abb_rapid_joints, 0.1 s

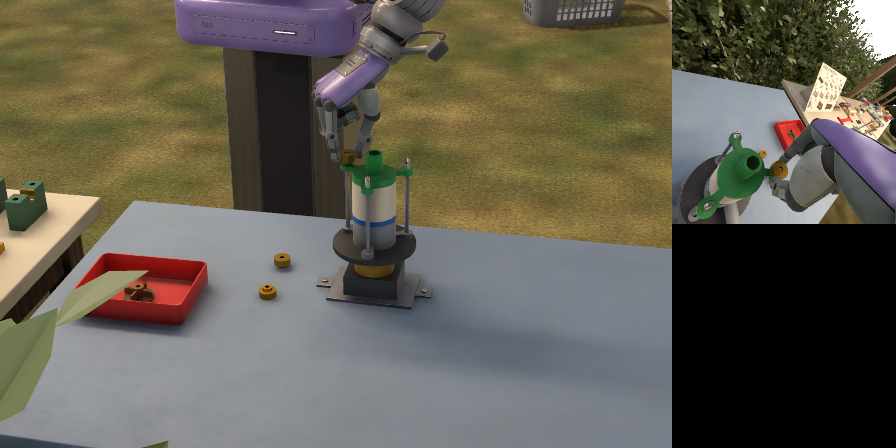R joints -46 90 107 -37 -91 92, 544 360 1001, 1 1 -100, 70 -71 0, 1, tips 13 32 122, 15 64 122, 7 32 70, -8 28 65, -17 31 57. Torso joints 702. Base. Camera 1735 777 1561, -83 -30 -47, -33 94 -2
MoveAbsJ [-46.4,90.0,106.7,-36.7,-90.7,92.0], vmax, fine, tool0;
g_MoveTo 1.4;
Set_thumb [13.4,31.8,121.7];
Set_index [15.4,64.4,122.2];
Set_middle [6.7,32.0,70.3];
Set_ring [-8.0,28.0,65.5];
Set_little [-16.5,31.1,56.7];
Set_torso [702.0];
Set_base [0.0,0.0,0.0];

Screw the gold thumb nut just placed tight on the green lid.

MoveAbsJ [-45.6,90.1,164.0,-33.0,-107.4,113.9], vmax, fine, tool0;
g_MoveTo 0.0;
Set_thumb [18.0,52.6,113.4];
Set_index [17.6,48.2,117.7];
Set_middle [6.6,32.0,70.0];
Set_ring [-8.2,28.2,64.1];
Set_little [-15.7,31.2,57.9];
Set_base [0.1,-0.2,0.0];
